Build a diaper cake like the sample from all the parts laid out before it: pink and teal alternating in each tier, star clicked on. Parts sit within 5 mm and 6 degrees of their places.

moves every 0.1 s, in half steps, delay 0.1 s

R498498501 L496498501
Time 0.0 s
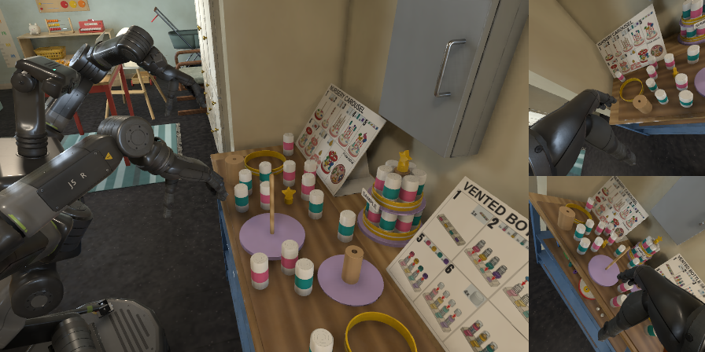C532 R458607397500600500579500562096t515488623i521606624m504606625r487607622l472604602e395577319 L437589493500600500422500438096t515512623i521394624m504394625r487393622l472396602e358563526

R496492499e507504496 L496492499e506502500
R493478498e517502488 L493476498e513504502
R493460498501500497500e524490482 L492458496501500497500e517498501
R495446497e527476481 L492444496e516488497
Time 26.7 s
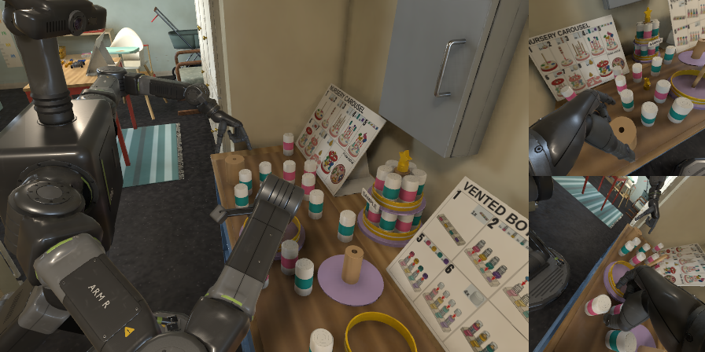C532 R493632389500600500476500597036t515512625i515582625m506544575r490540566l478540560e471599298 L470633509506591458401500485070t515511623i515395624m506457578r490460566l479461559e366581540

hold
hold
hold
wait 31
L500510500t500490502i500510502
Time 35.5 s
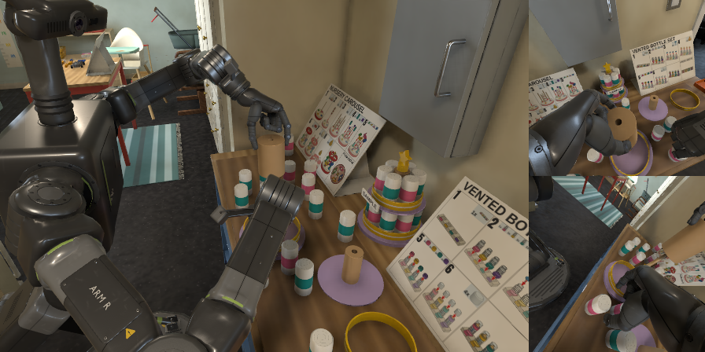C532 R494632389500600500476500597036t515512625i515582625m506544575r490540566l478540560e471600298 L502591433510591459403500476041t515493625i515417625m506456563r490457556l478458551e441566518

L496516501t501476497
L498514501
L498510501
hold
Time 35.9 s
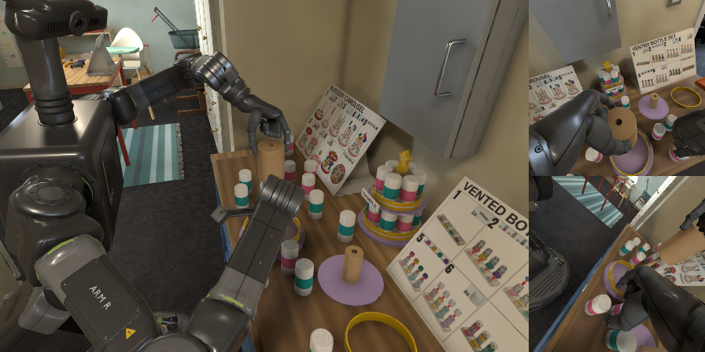C532 R494632389500600500476500597036t515512625i515582625m506544575r490540566l478540560e471600298 L501594433510591459403500476041t515493625i515417626m506456563r490457556l478458551e441568518

hold
hold
R498510501 L496512501t501479498i501522497m500499499
R496526501 L498528501t501481498i501520497
R496542501 L498556501t501482499i501518498
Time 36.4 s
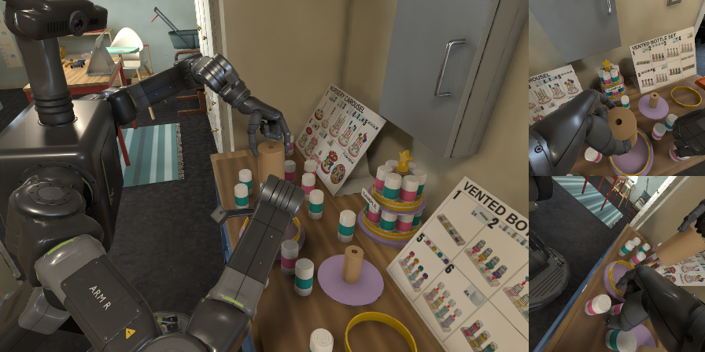C532 R494633389500600500476500597036t515512625i515582625m506544575r490540566l478540560e470600298 L501597433510591459403500476041t515493624i515417626m506455563r490457556l478458551e441570519

R496550499t500503500i500497500 L498574501t501483499
R497546499t500505500i500495500 L496590501t501483499i502516498e500548506
R498536501 L496594501t501484499e498550507
R498518501t500504500i500495500 L496596501e497550505
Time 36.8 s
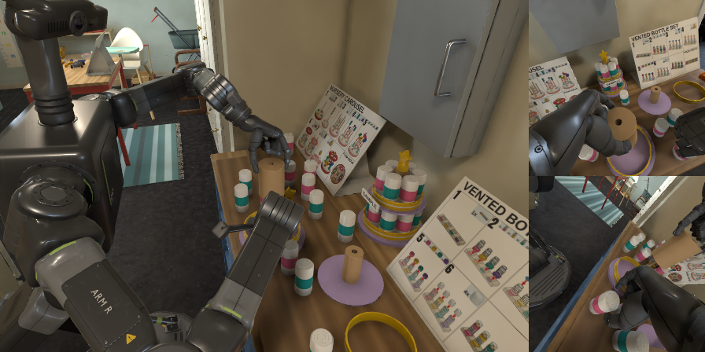C532 R493643389500600500476500597031t515515625i515578626m506544575r490540566l478540560e469604298 L502612433510591459403500476042t515493624i515417625m506455562r490457556l478458551e441578520

Rt500504500i500495500 L496596501e498552501
R496498501i500495500 L496592501t500485499i501516499
Rt500504500i500495500 L496584501
Rt500505500i500495500 L496568501
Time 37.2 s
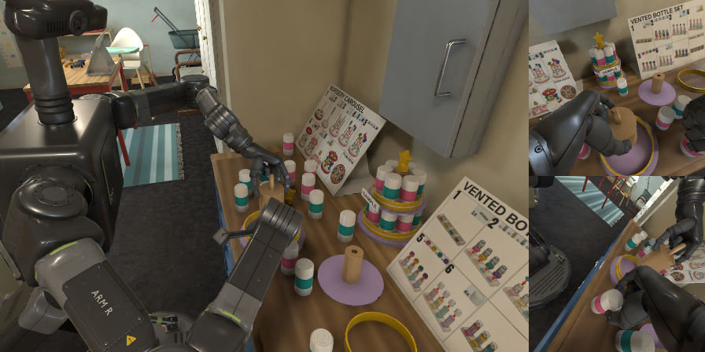C532 R493644389500600500476500597025t515519625i516574626m506544575r490540566l478540560e469604298 L502628433510591459403500476042t516493624i516416625m506455562r490457556l478458551e441586520

R498496501t500503499i500497499 L498550501
R498482501t500508498i500492498m500500498r500500498l501500498 L498536501
R499466503500504500500t500513497i501486497m500500497r500500497 L498528501t500489500i501512499
R498458507500514500500t501514497m500500497r500500497l501500497 Lt500496500i500504500
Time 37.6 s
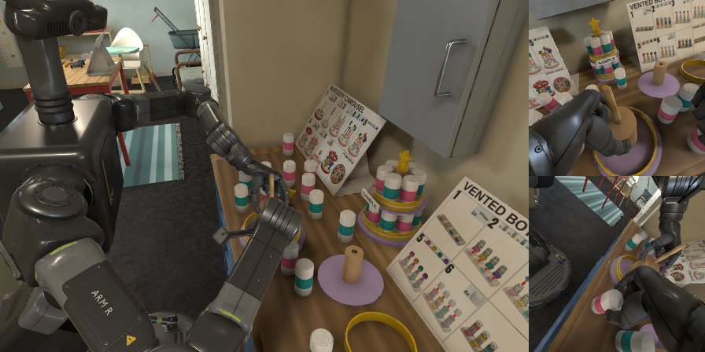C532 R493644389500600500476500597023t515520624i515572625m506544574r490540566l478539559e469604298 L501640433510591459403500476042t516492624i515416625m506455562r490457556l478458551e440593520

R496462514500524500500t501514497i502486497m500500497r500500497e503480497 L496504501t500501500i500499500
R495470518500534500500i502486497m500500497r500500497l501500498 Lt500501500i500499500
R496474520500538500500m500500497r500500497l500500498 Lt500502500i500499500
R496480520500542500500m500500497r500500497l500500498 Lt500502500i500499500
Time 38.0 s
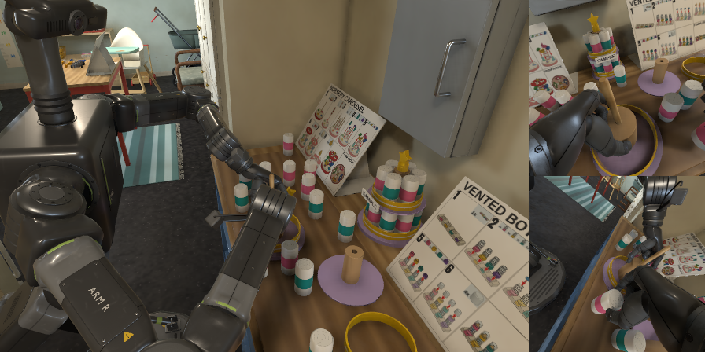C532 R493636392500600500493500600021t515521624i516571625m506544570r490540562l479540556e469600297 L501642433510591459403500476045t516494624i515413625m506455562r490457556l478458551e440595519

R496480520500542500500 Lt500505500i500495500m500501502r500501501l500501501
R495480523500542500500m500500497r500501497l500501498 Li500494500m500502506r500501502
R495480523500542500500 L498496501m500502507r500502506l501502505
R495480523499542498500m500500497l500501498 L500482500i500499500m500501507r500501504l501501504
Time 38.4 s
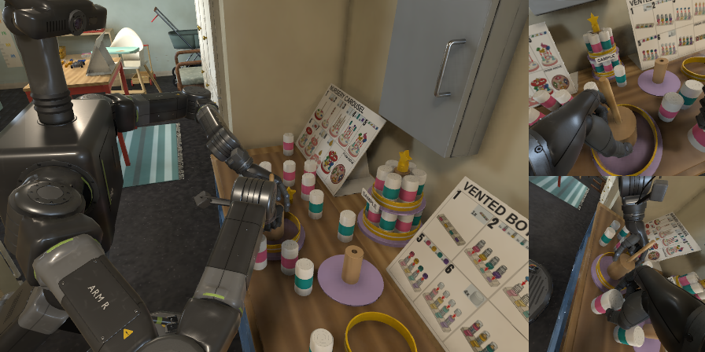C532 R493633396500600500522500598021t515521624i516571625m506544566r490540558l479540553e471599298 L501642433510591459403500476051t516499624i515408625m506456566r490458557l478459552e440595519

R496480520499542498500 L499466504t500497500i500503500m500500507r500502508l501502507e503476501
R496478520500542500500m500501498r500501499l500501498 L498452521504504501500t500491500i500509500e492460515
R494480521500542500500 L496452547509506501500t500498500i500502500e476456529
R495480523500542500500 L496466579515512501500t500493500i500507500m500500499r500499500l500499500e453460544
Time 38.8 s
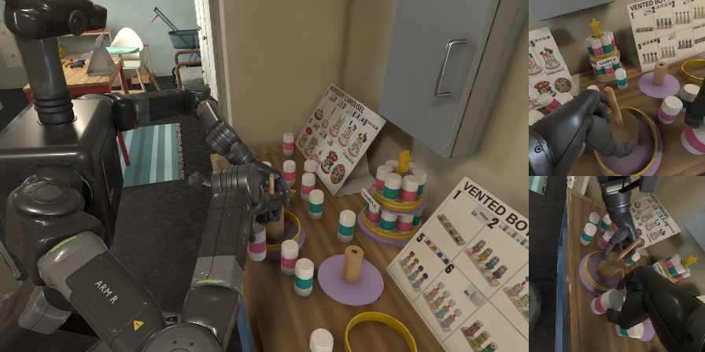C532 R492630399500600500545500589021t515521624i516571625m506544564r490541557l478541552e474599301 L501637434510591460403500476047t515496624i515411625m506457574r490460565l479461558e439591520

R495480523500542500500m500500499r499501499 L492482601519516500500t500497500i500503500m500499500r500499500l500499500e437466552
R497478522500542500500 L493494616521518502500i500505500m500500501
R495478523500542500500 L493494618523518501500m500500501
R494480521500542500500 L495494617523518501500t500493500i500508500m500500499r500500499l500500499
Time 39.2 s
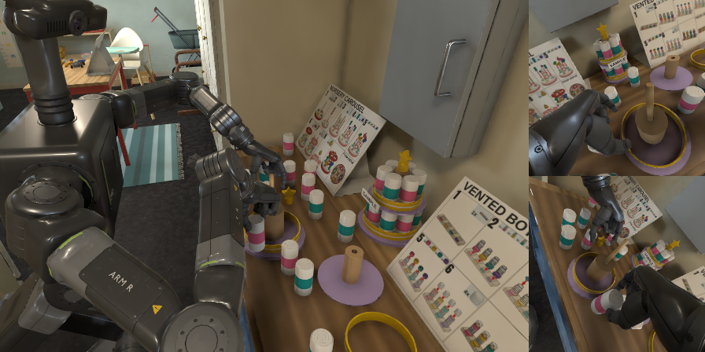C532 R491626404500600500571500571021t515521624i516571625m506545563r490542556l478542551e481598311 L500633456505596472401501487039t516491624i515417625m506456574r490459566l479460559e425583532

R496480520499542498500 L494496613523518501500t500501500i500501500m500500499r500501500l500501500
R496482520497542499500e533484565 L494496613521518502500t500495500i500505500e436482531
R496480520500542500500e531478566 L492496614523518501500t500501500i500497500m500500501r500500501
R496480520500542500500e530462562 L494494611521516502500
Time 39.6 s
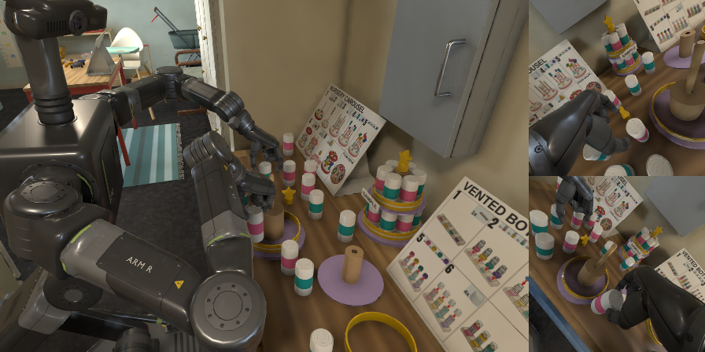C532 R491622408500600500588500548021t515521624i516571625m506545562r490542556l478542551e487596324 L498633479501599486400501500033t515487625i515421626m506456574r490460566l478461559e412580538

R495480518500542500500e527446559 L492496601521514502500
R496480520500542500500e525430557 L495494577517512501500
R497480518500542500500e518428557 L496496552513510500500
R497480518500542500500e514428556 L497498524
